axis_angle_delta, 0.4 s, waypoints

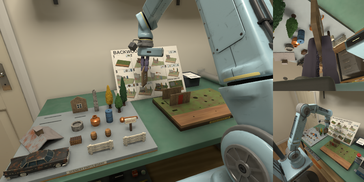R 556 33 210, -16 13 -98, -63 -78 0, 5. Base. Camera -37 244 370, 88 -26 -39, -29 -96 -3

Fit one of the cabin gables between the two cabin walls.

position: -0.8 -10.6 -3.2; rotation: -0.01 0.00 1.00 17.8; gripper: 0.2
